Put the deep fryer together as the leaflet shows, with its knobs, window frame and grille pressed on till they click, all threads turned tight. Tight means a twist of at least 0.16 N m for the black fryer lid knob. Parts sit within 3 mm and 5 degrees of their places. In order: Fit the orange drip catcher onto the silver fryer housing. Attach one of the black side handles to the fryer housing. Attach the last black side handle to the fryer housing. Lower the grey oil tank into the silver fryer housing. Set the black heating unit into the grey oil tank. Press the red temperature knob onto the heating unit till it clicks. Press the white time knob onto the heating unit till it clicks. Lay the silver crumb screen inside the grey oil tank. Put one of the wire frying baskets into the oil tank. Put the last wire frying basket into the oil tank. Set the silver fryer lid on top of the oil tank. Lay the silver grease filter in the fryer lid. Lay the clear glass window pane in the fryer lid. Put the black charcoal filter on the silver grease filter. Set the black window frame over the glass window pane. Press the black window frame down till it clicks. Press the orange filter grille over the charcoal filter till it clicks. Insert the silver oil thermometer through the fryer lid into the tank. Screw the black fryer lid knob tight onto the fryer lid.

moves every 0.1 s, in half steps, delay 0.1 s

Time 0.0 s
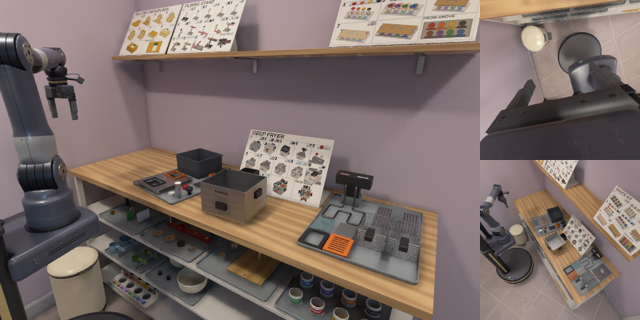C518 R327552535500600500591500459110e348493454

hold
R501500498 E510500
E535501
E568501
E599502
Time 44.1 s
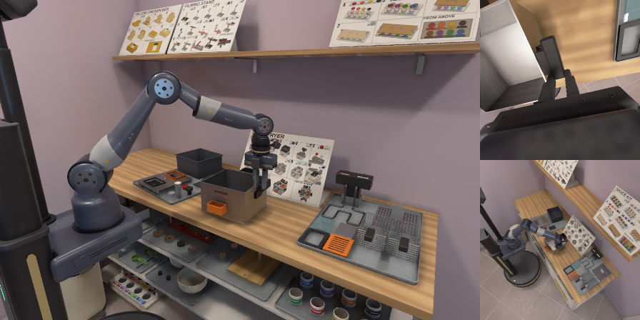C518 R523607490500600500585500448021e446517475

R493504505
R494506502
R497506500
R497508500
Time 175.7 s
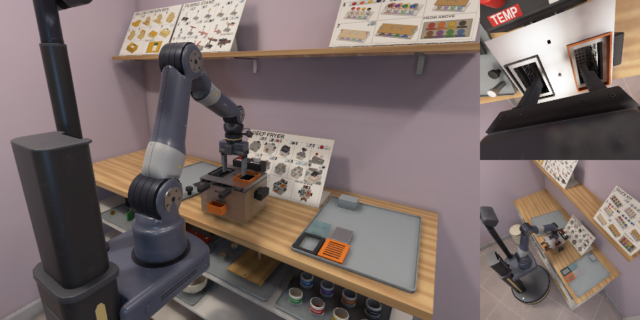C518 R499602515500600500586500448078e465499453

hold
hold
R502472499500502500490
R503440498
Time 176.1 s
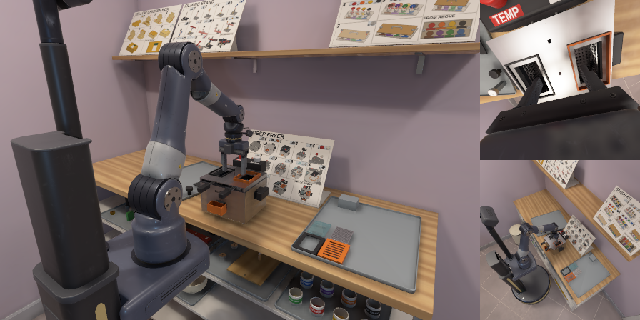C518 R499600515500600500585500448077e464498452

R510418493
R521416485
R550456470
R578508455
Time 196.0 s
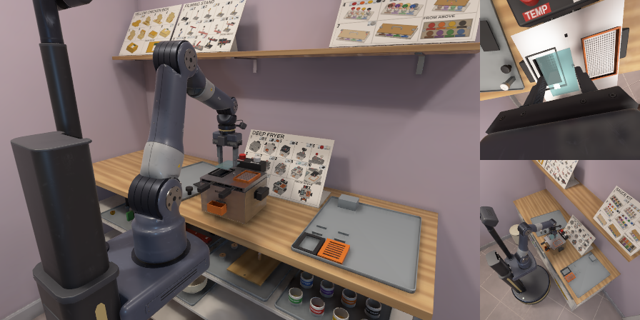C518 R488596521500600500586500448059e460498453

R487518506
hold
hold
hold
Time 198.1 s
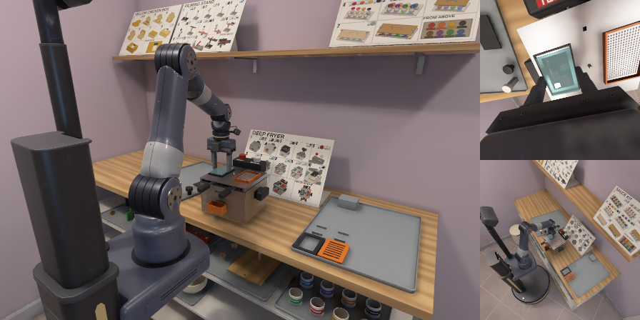C518 R486602522500600500585500448059e461499456

R499508498
R500506497
R500498497
hold
hold
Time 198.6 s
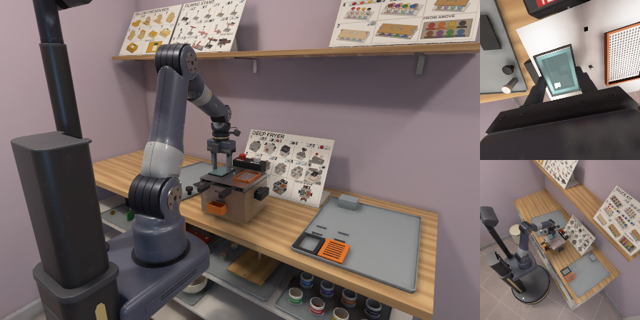C518 R486603522500600500585500448059e461500456

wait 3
R502500499500500500510
R502500499500500500507
hold
R499500498
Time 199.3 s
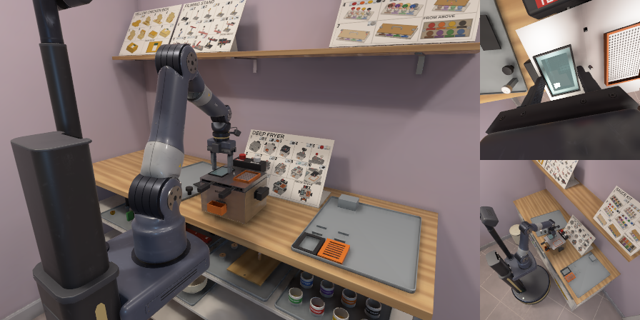C518 R486603523500600500585500448066e461500456

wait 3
R498474501500500500506
R494452512
R477464543500506500500
R461490574500510500500
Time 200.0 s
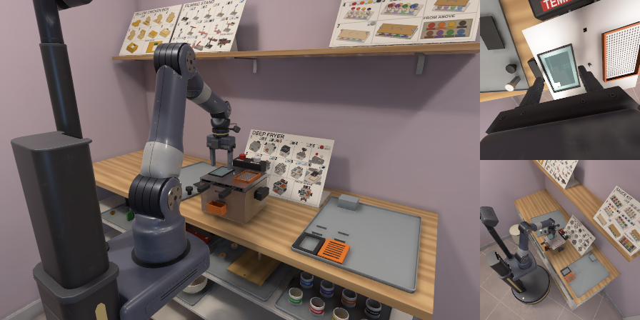C518 R485597525500600500585500448072e460500457

R454504591500510500500
R452508592500510500500
R451508591500510500500
R451508591503510500500
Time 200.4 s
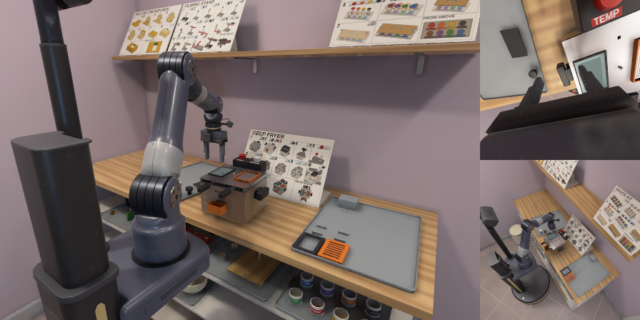C518 R474597545500600499581500441072e458507472

R453510589503512500500
R453512589502512499500
R458524579500510500500
R464540567501508502500
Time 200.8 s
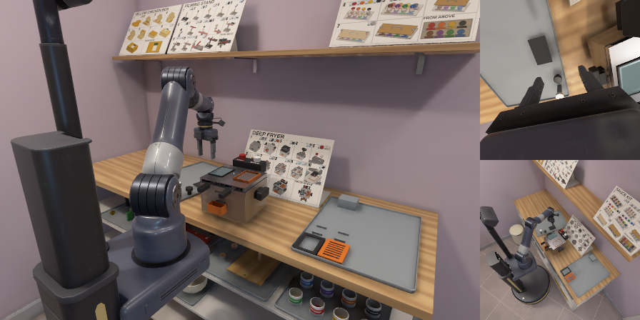C518 R464600565500600499575499434072e455519487

R476554549503506500500
R485562528
R492566510
R498568501
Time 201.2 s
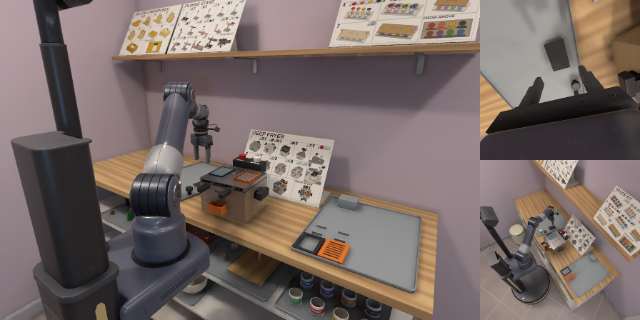C518 R459613575500600500573500431072e453529496

R502560499
R502548496
R500524497
hold
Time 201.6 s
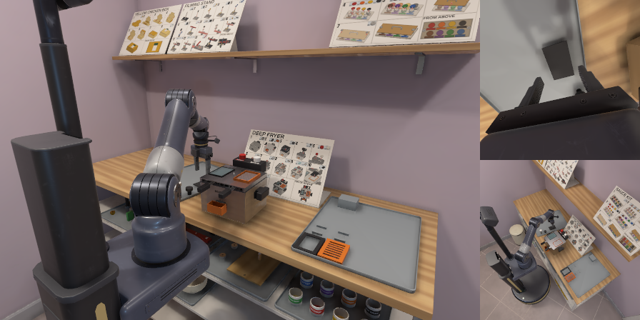C518 R459625575500600500573500431072e454533499

R500498497
hold
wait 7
R504518502
R509540506500502500500
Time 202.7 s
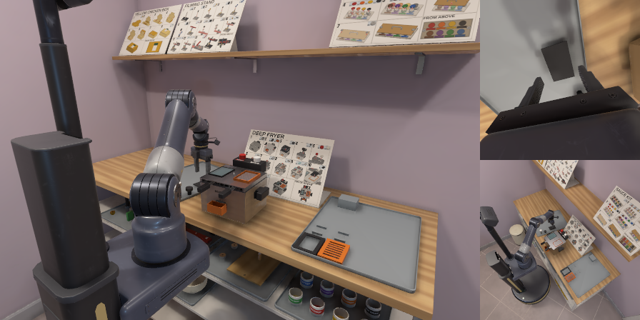C518 R459626575500600500573500431072e454534499

R507550503
R502546499
R499538498
R500526497
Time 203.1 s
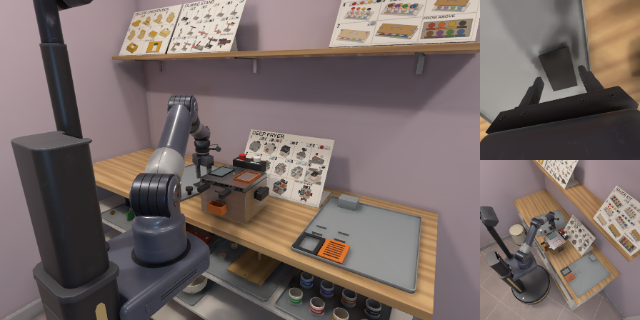C518 R460636576500600500572500431072e454539502

R500512497
hold
hold
hold
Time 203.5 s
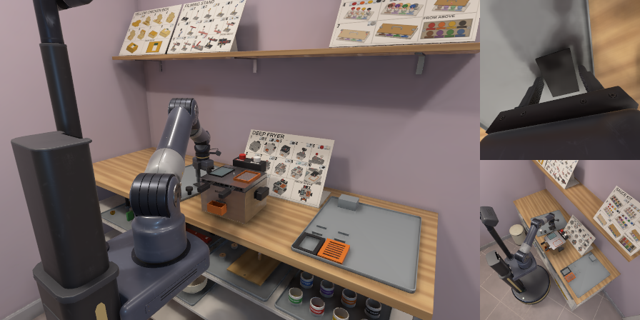C518 R460639576500600500572500431072e454540503

hold
hold
R500496497
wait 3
R499498498500500500460
R499498498500500500460
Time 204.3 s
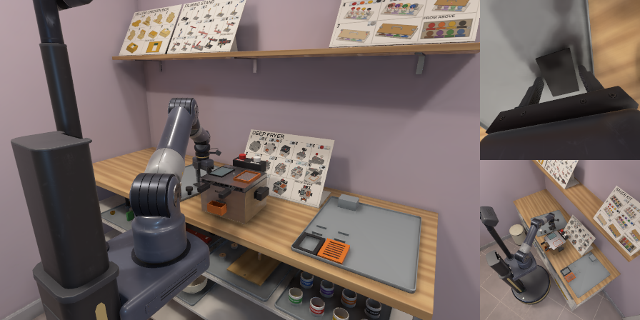C518 R460639576500600500572500431072e454540503

R500498497500500500460
R500498497500500500460
R500498497500500500490
R500498497500500500490
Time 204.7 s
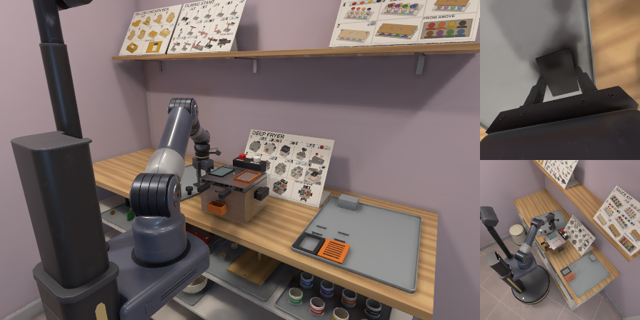C518 R460639576500600500572500431059e454540503

R500498497500500500490
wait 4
R502470499
R502438499
R500410497
R500396497
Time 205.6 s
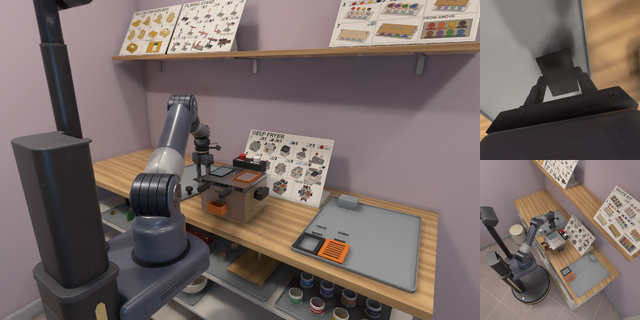C518 R460627576500600500572500431059e454535500

R500390500
R502390499
R504390492
R510394483500498500500
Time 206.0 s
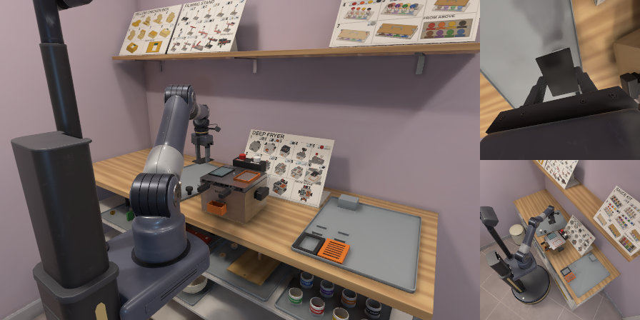C518 R460603576500600500572500431059e454527494

R527410462500496500500
R545432439500494500500
R560456421500494500500
R564478414498494501500
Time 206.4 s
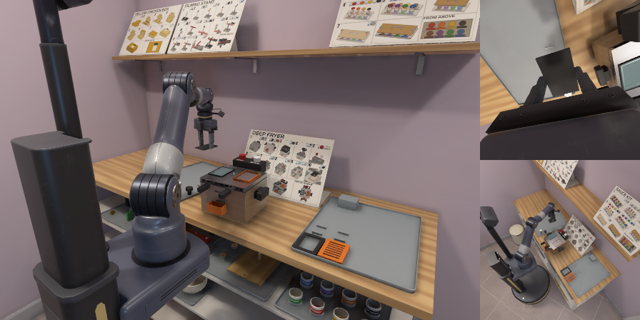C518 R469588564500600501575500434059e457514482

R566488412498492501500
R567490411500492500500
R568490408500492500500
R568490408499492498500
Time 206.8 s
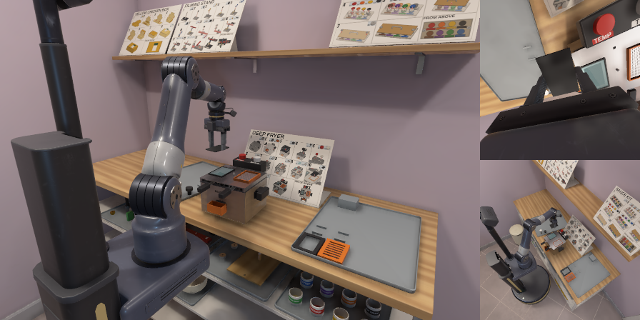C518 R483586545499600501579501438059e461505467

R568490408499492498500
R566490410498492501500
R564490411498492501500
R566492412499492498500
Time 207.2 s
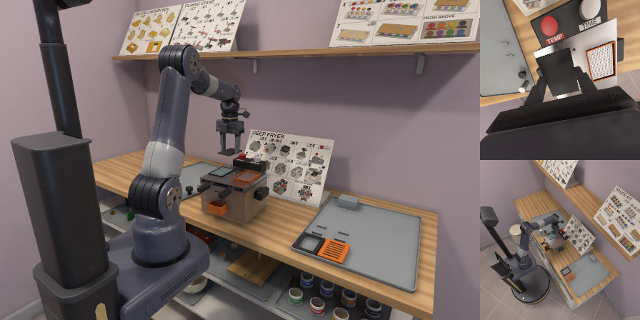C518 R498584525499600500583501444059e464499454

R565496415499492498500
R560506419500494500500
R544532440500496500500
R525554466
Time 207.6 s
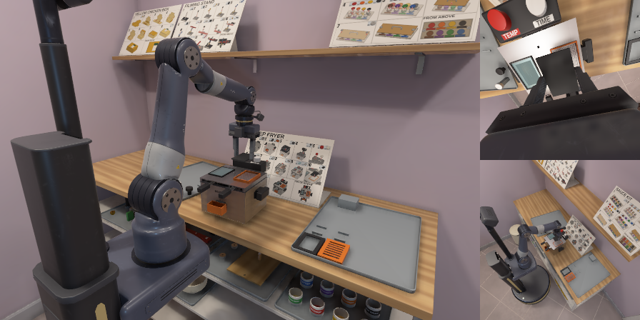C518 R510587509499600501585501448059e465497446

R511560488
R502550496
R499528498
hold
